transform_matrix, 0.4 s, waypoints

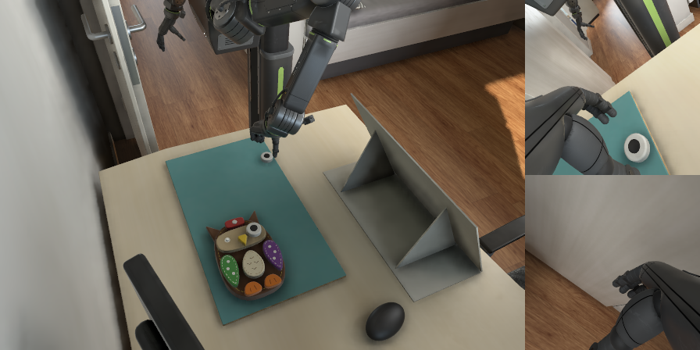R 160 -427 688, -28 2 -96, 96 -1 -28, 81, tips 13 -10 103, 18 89 104, 3 90 105, -11 90 102, -24 88 86. L 62 426 804, 1 0 -100, -18 98 0, 63, tips 13 -1 104, 20 -77 105, 5 -77 105, -8 -33 55, -18 -33 50. Base. Camera 371 1176 1571, -25 -63 -74, -93 36 0
right matrix: 0.011 0.961 -0.278 0.160 1.000 -0.006 0.021 -0.427 0.019 -0.278 -0.960 0.688; gripper: 0.081; thumb: 0.013 -0.010 0.103; index: 0.018 0.089 0.104; middle: 0.003 0.090 0.105; ring: -0.011 0.090 0.102; little: -0.024 0.088 0.086
left matrix: -0.984 -0.179 0.005 0.062 -0.179 0.984 -0.002 0.426 -0.005 -0.003 -1.000 0.804; gripper: 0.063; thumb: 0.013 -0.001 0.104; index: 0.020 -0.077 0.105; middle: 0.005 -0.077 0.105; ring: -0.008 -0.033 0.055; little: -0.018 -0.033 0.050
base: 0.000 0.000 0.000

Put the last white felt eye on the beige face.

right matrix: 0.011 0.960 -0.279 0.160 1.000 -0.006 0.021 -0.427 0.018 -0.279 -0.960 0.688
left matrix: -0.984 -0.177 0.004 0.061 -0.177 0.984 -0.004 0.424 -0.003 -0.005 -1.000 0.787; gripper: 0.043; thumb: 0.013 -0.013 0.104; index: 0.020 -0.065 0.105; middle: 0.005 -0.066 0.105
